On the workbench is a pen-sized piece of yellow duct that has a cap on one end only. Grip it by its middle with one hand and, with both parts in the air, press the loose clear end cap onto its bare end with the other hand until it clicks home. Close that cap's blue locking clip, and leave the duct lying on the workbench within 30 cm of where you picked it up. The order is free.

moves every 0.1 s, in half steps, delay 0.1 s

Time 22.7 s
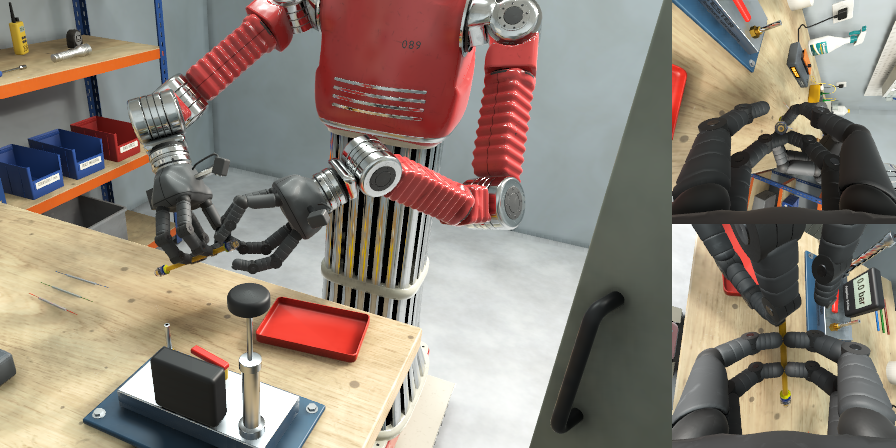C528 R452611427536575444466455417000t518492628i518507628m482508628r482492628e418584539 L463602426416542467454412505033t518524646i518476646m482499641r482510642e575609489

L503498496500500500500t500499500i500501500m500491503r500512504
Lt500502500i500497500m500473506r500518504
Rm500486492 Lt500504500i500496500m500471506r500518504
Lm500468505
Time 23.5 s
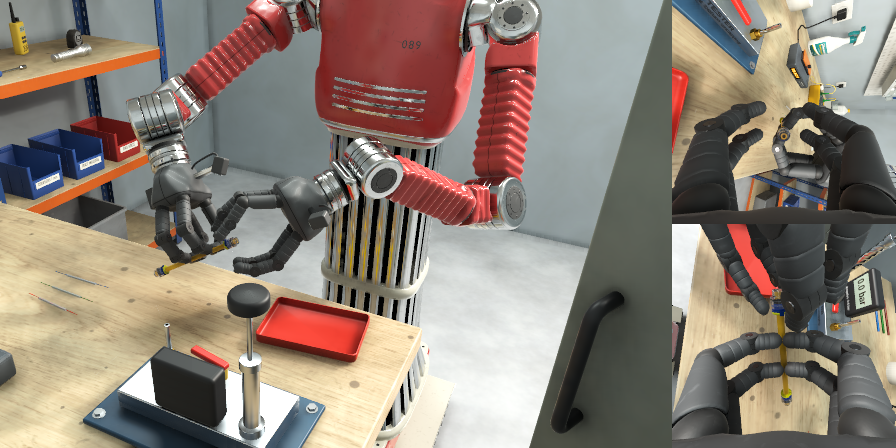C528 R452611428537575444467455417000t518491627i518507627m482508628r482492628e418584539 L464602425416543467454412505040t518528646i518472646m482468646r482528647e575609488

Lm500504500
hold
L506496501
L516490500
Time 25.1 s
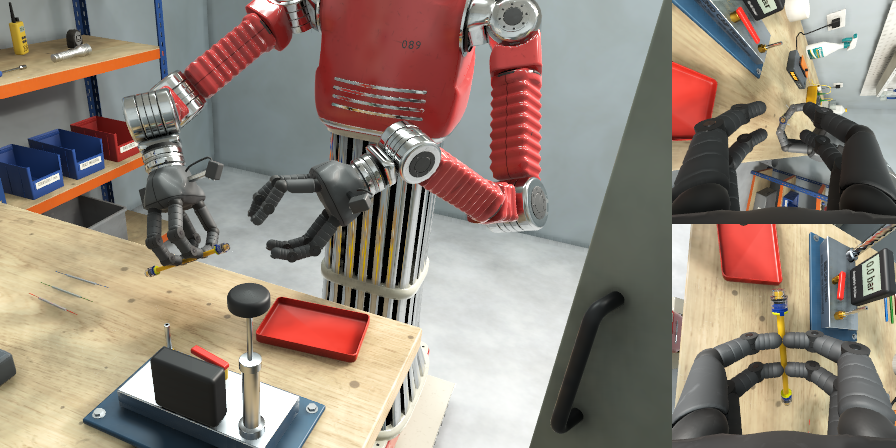C528 R447613428529582451467460414000t518491627i518507627m482508628r482492628e418581537 L478595426416542467454412505040t518528646i518472646m482472646r482528646e587609487

R478512501525510519500 L531490518
R480512503527510519500 L531490518
R482514502529510518500 L531490520
R484518500528508516500 L529492520
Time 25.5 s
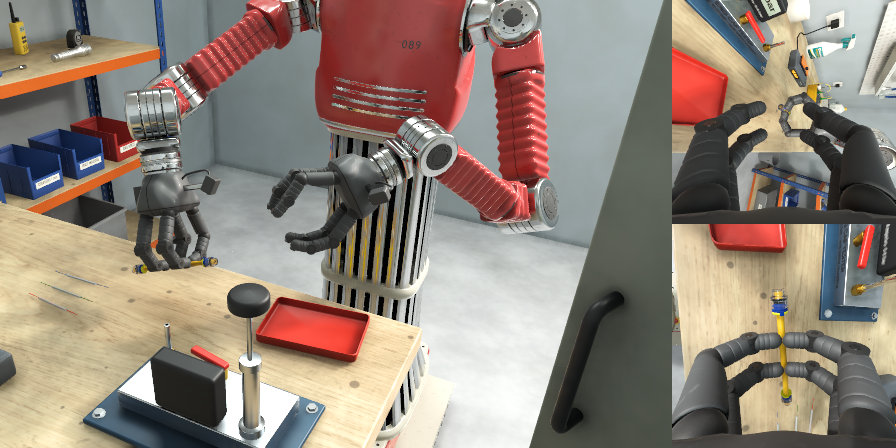C528 R442617428514593466465473410000t518491627i518507627m482508628r482492628e421575528 L485594430416542467454412505040t518528646i518472646m482472646r482528646e593610489

R484522500528508516500 L527494521
R486528500528508516500 L522494517
R490534499530506514500 L518494512e511504509
R492540501526506511500t500505499m500485491r500517487 L509496507e503504508
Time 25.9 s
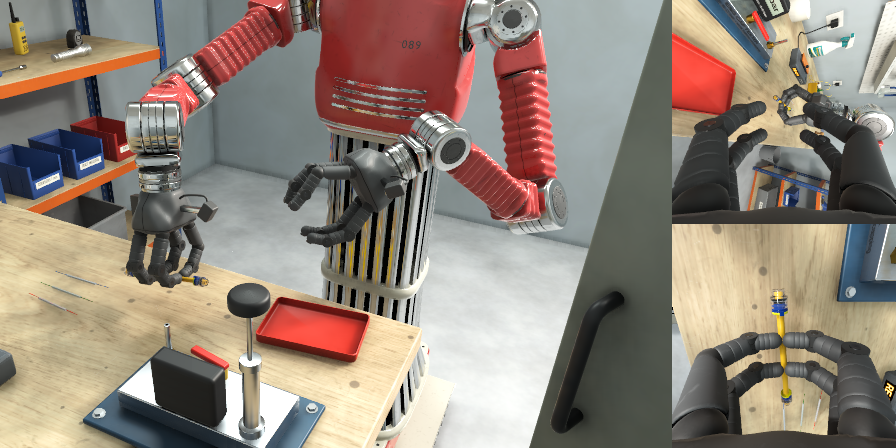C528 R438624429502599487462489408000t518491627i518507627m482508628r482492628e431569518 L490593434416543467453412505040t518528646i518472646m482472646r482528646e597611492

R494540501521504505500
R496536501514502502500
R500526500
R500518502502500502500 L502496502
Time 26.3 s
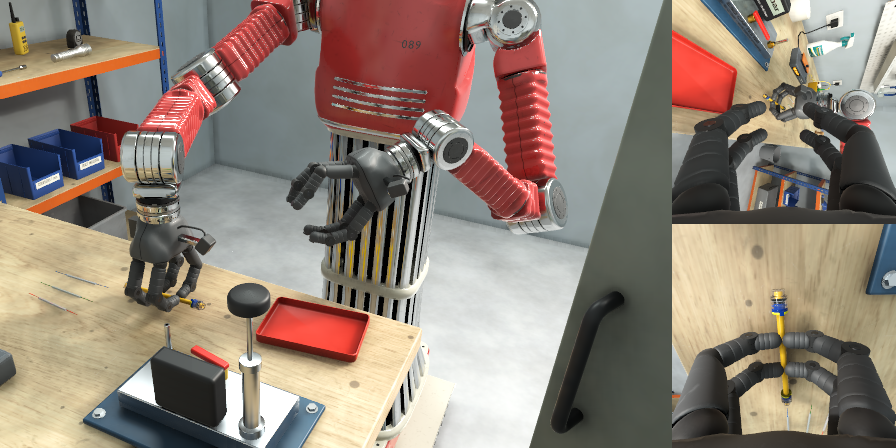C528 R438632429500600498461498408000t518491628i518507627m482508628r482492628e441566512 L490593434416543467454412505040t518528646i518472646m482472646r482528646e597612492

R499510504
R500502502
hold
hold
Rt500503499i500490492m500492496r500509494
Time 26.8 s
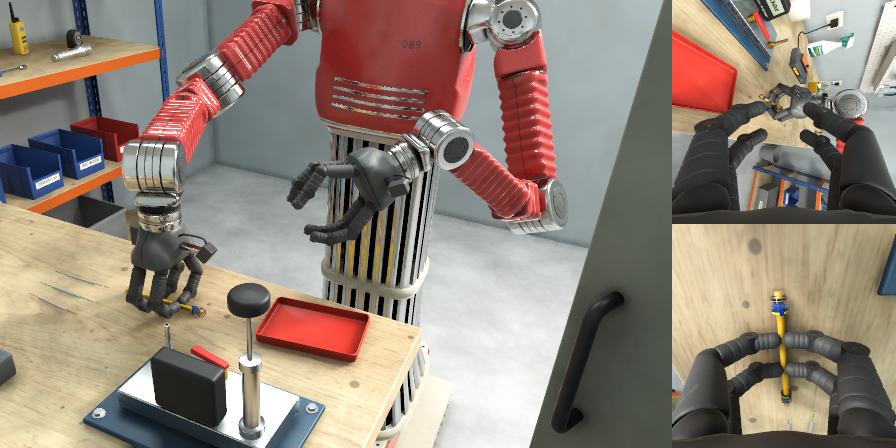C528 R437633429499600499461499408000t518491628i518507627m482508628r482492628e442566511 L490593434416543467454412505040t518528646i518472646m482472646r482528646e597611492

Rt500500501i500499500m500499500r500501500
Rt500499500i500501500m500500501r500500501
Rt500499500m500501500r500499500
Rt500499499i500501499
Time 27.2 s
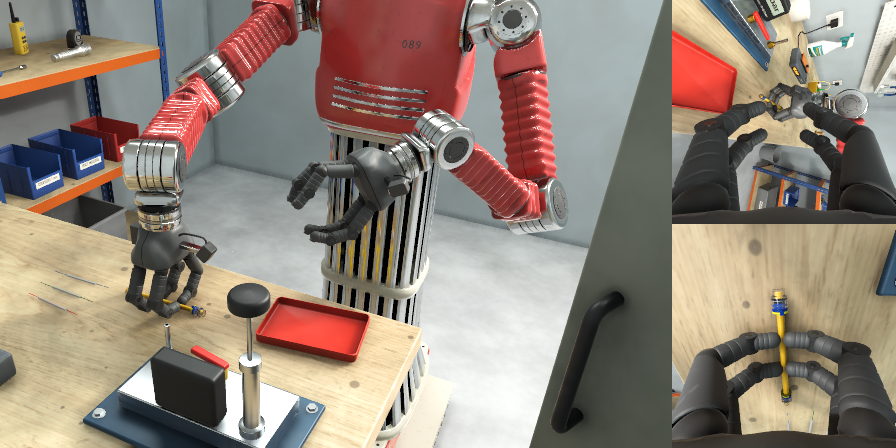C528 R437633429499600499461498408003t518489628i518508628m482509629r482491629e442566511 L490593434416543467454412505040t518528646i518472646m482472646r482528646e597611492

Rt500498499i500501499m500501499r500499499
R500500502t500495500i500504500m500504500r500496500
Ri500504500m500505500r500495500
Rt500498500
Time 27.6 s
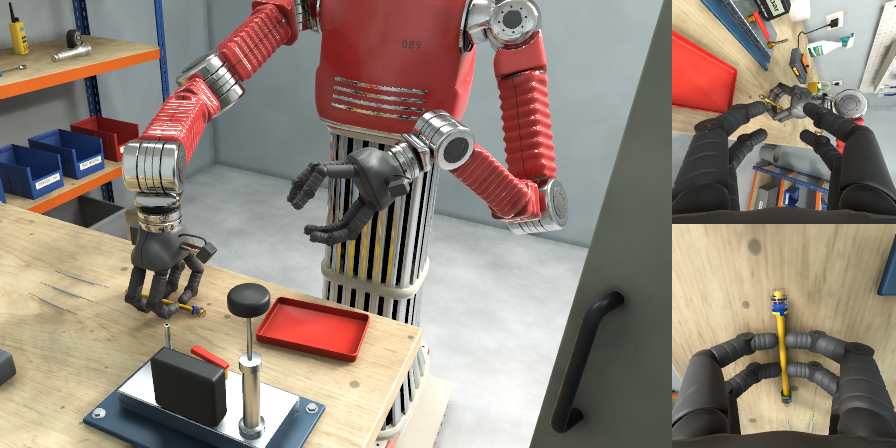C528 R437634429499600499461499408010t518485628i518511628m482512628r482488628e442566511 L490593434416543467453412505040t518528646i518472646m482472646r482528646e597611492

Rt500499501i500504501m500503501r500497501
Rt500499502i500504502m500503502r500498502
Rr500498502
R500492502t500499502i500503502
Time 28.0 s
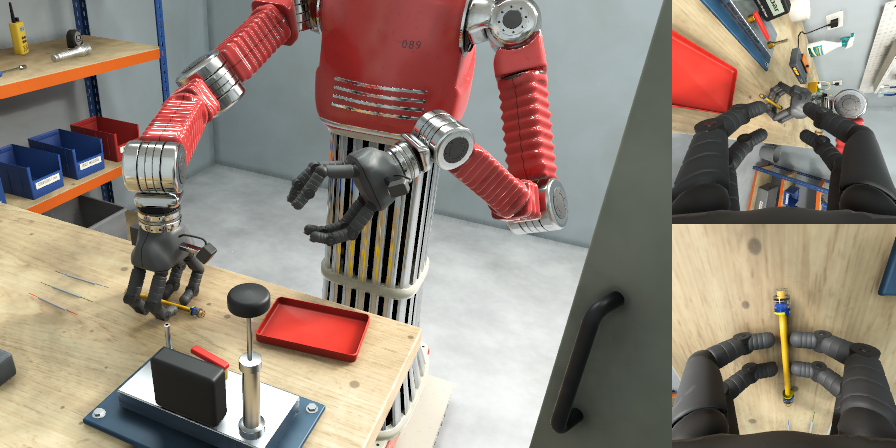C528 R437634429499600499461499408015t518484629i518515629m482516630r482485629e442566511 L490593434416543467453412505040t518528646i518472646m482472646r482528646e597611492

R500482502m500501501r500499501
R501468504498500500500r500499501
R503456506496500501500
R504446512492500501500
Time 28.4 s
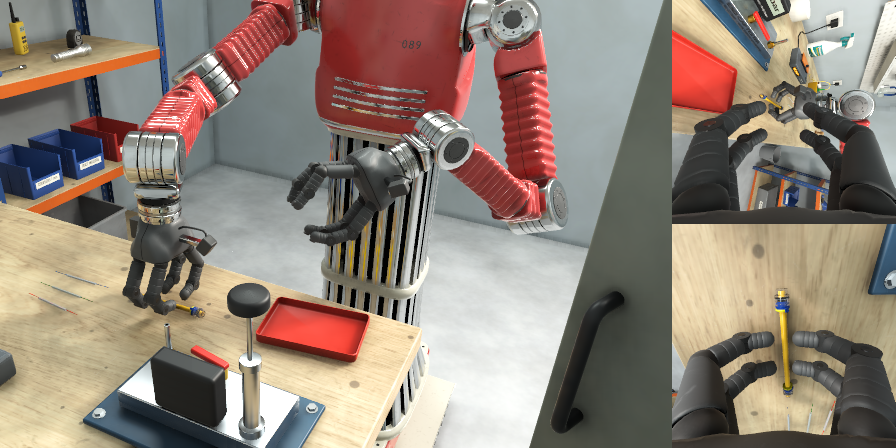C528 R438628429499600497461497408017t518483631i518517630m482517630r482483630e438566513 L490593434416543467454412505040t518528646i518472646m482472646r482528646e597611492

R504440518486500504500e439508538
R505438524480500505500
R506442529476500505500
R508446533473500506500
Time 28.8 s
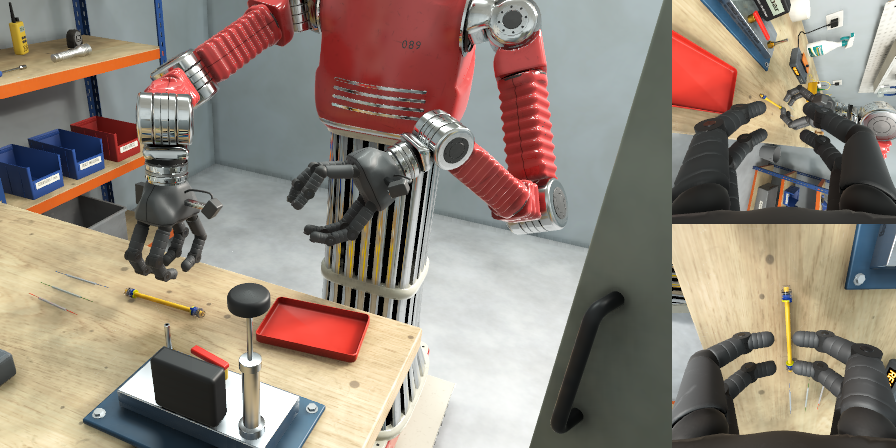C528 R438616433496599483461483409017t518483631i518517630m482517631r482483631e424569523 L490593434416543467454412505040t518528646i518472646m482472646r482528646e597612492

R508460529476500505500
R507472521482500502500
R506484511
hold
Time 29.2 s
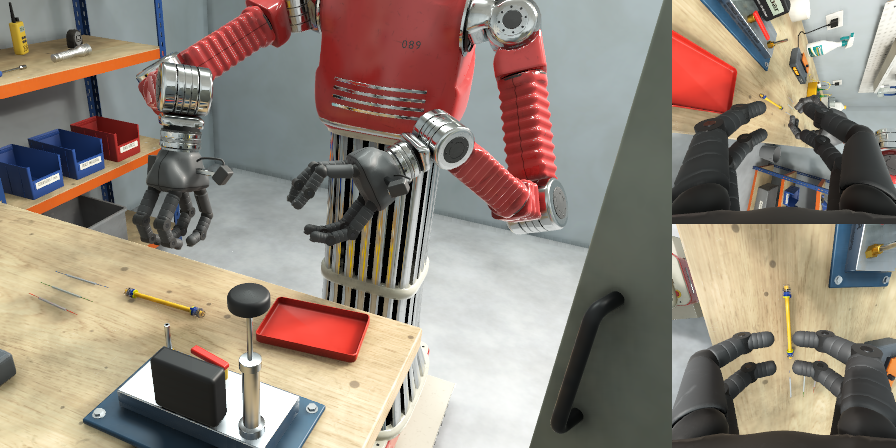C528 R439610438493595470462470413017t518483631i518517630m482517631r482483631e417572531 L490593434416543467454412505040t518528646i518472646m482472646r482528646e597612492

hold
hold
hold
hold
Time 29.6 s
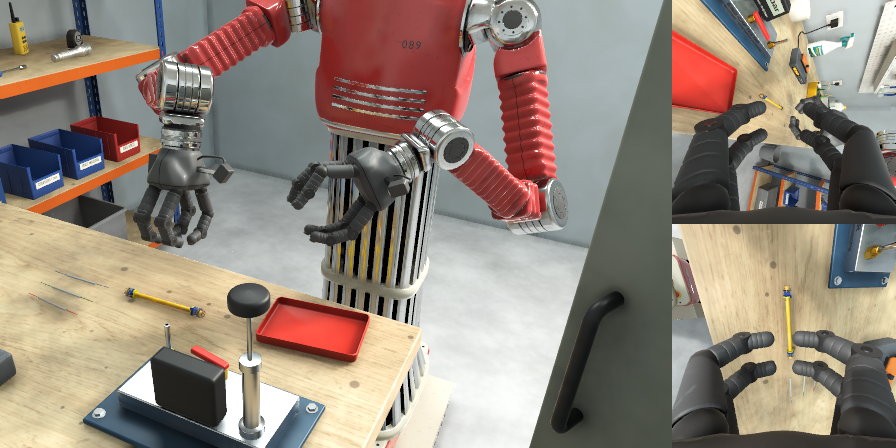C528 R439610438493595471462471413017t518483631i518517630m482517631r482483631e417571530 L490593434416543467453412505040t518528646i518472646m482472646r482528646e597612492

hold
hold
hold
hold
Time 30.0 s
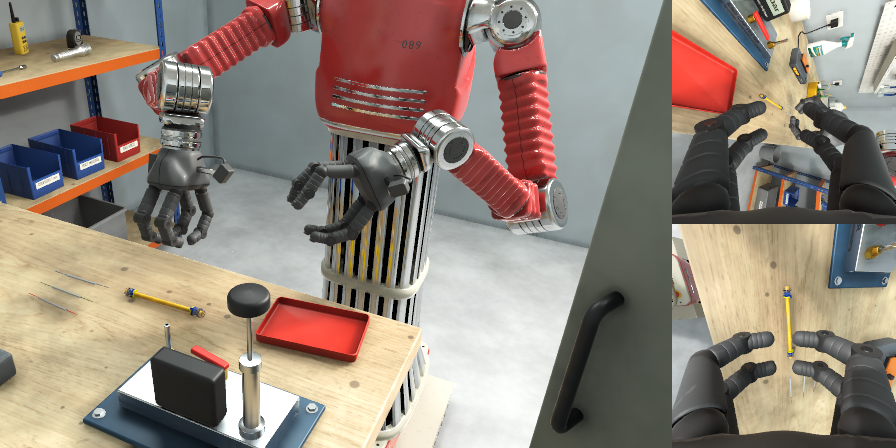C528 R439610437493595471462471412017t518483631i518517630m482517631r482483631e417571530 L490593434416543467454412505040t518528646i518472646m482472646r482528646e597612492

hold
hold
hold
hold
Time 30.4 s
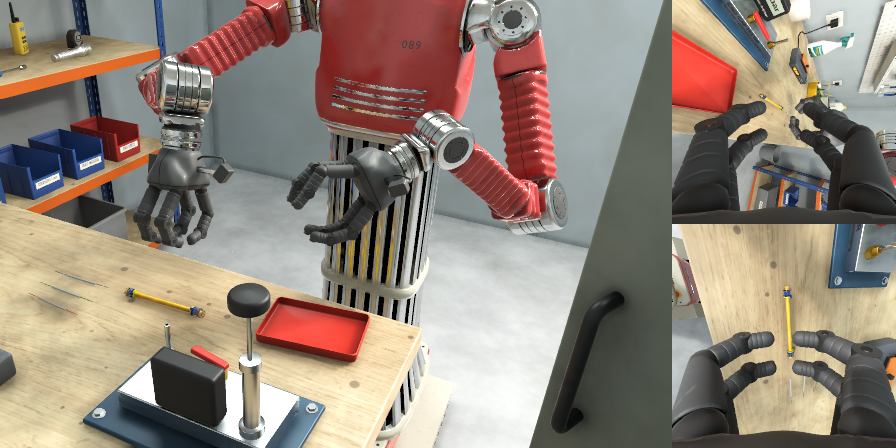C528 R439610437493595471462471412017t518483631i518517630m482517631r482483631e417571530 L490593434416543467454412505040t518528646i518472646m482472646r482528646e597612492

done
